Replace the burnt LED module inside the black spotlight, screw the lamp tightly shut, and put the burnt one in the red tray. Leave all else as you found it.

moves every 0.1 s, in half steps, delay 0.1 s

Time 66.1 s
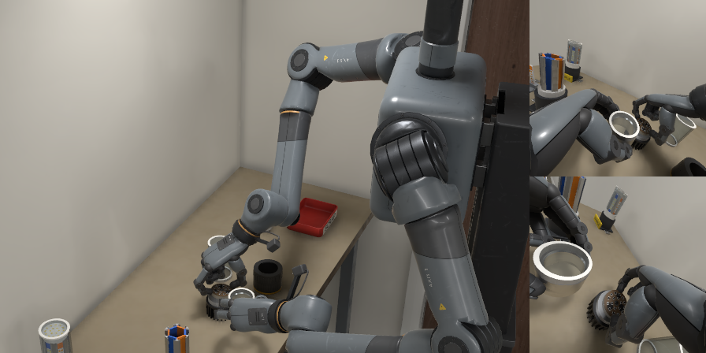C530 R483786617500600500403500475024t517519608i527574609m506544564r487541558e532680688 L496777593485556582598499518049t517487624i526421624m506422625r486458557e587719502

R501428502500516500500
R512434516500526500500
R523456536502532499500e514472524
R534478555502536499500e526486530
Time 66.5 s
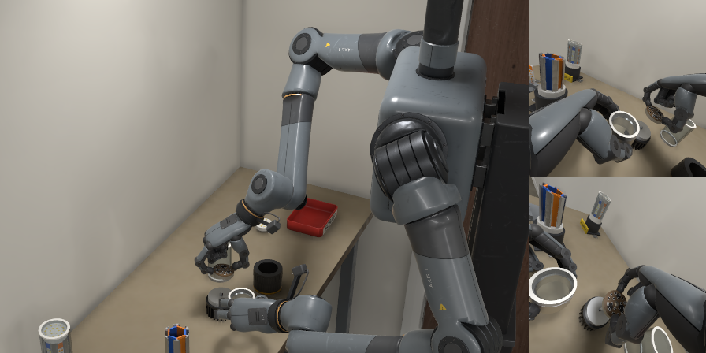C530 R485773619500600499401500490024t517519608i526574609m506545563r487542557e533673692 L496777593485556582598499518049t517487624i526421624m506422625r486458557e587719502

R541492569500536500500e541498537
R547500574500536500500e548500540
R547502574502536499500e548500537
R546502573502536499500e546496534
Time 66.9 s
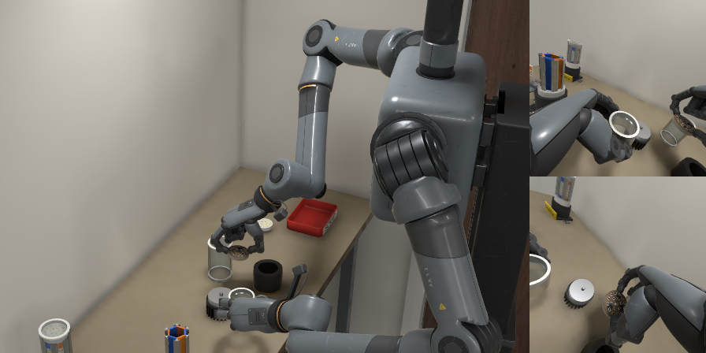C530 R494771634500600499401500517024t517519608i526574609m506545563r487542557e541671700 L496776593485556582598499518049t517487624i526421624m506422625r486458557e587719502

R546500573502536499500e547492533
R547500574502536499500e551492530
R547502574502536499500e552492529 Lt501477496
R547502574500536500500e553490526
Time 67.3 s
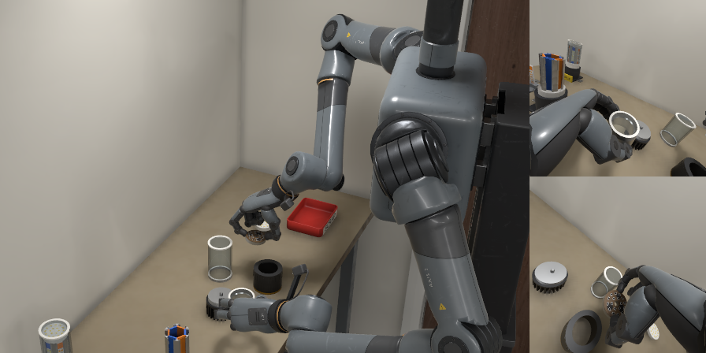C530 R504771650500600500409500542024t517519608i526574609m506545563r487542557e552669707 L496776593485556582598499518049t517487624i526421624m506422625r486458557e587719502

R545500574500536500500e549488522
R545504574502536499500e547488518
R546508573502536499500e545490515
R545514571502538499500e549498514
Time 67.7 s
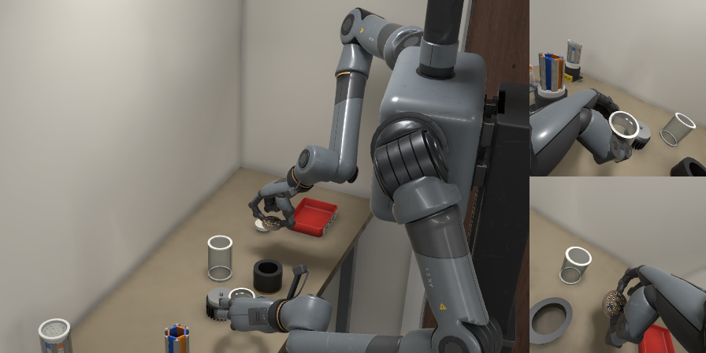C530 R514771666500600500424500565024t517519608i526574609m506545563r487542557e563667712 L496776593485556582598499518049t516487623i526421624m506422625r486458557e587719502

R543522572502536499500e552506512
R543526572500536500500
R545526571501536502500
R544524569503536500500
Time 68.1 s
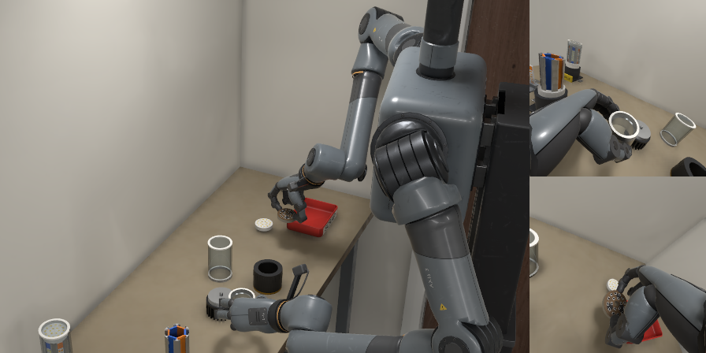C530 R524776681500600499445500583024t517519608i526574609m506545563r487542557e574667715 L497776593485556582598500518049t516487623i526421624m506422625r486458557e587719502

R542524571502536499500
R542526571500536500500e520490503
R544526569500536500500
R543524568500536500500
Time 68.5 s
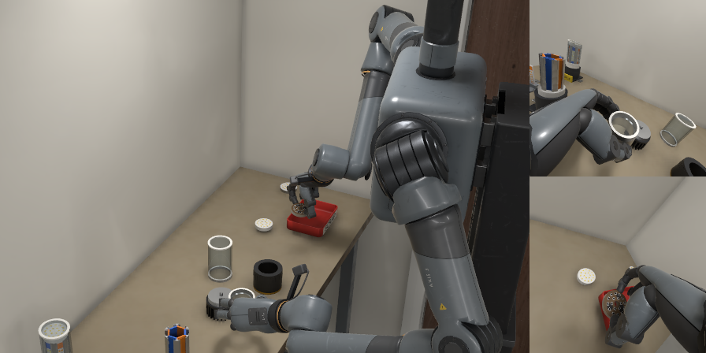C530 R533782697500600500469500595024t517519608i526574609m506545563r487542557e580666716 L496776593485556582598499518049t516487623i526421624m506422625r486458557e587719502

R538522561500532500500
R527522542502522499500t502506499r500501499e517510500
R513520522502512499500
R506514508
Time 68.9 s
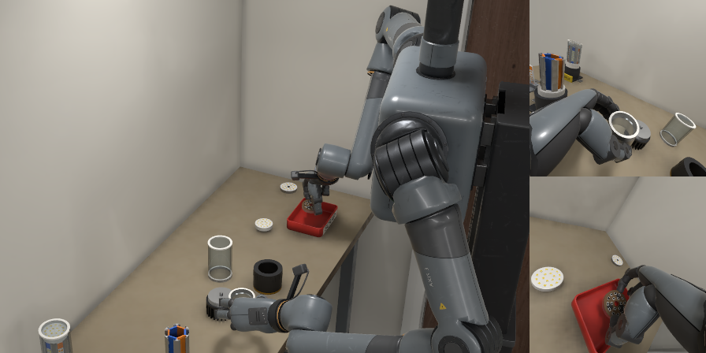C530 R540787708500600500489500599024t517519608i526574609m506545563r486543556e584666716 L497776593485556582598500518049t516487623i526421624m506422625r486458557e587719502

R501504502
hold
hold
R500506507
R502516516
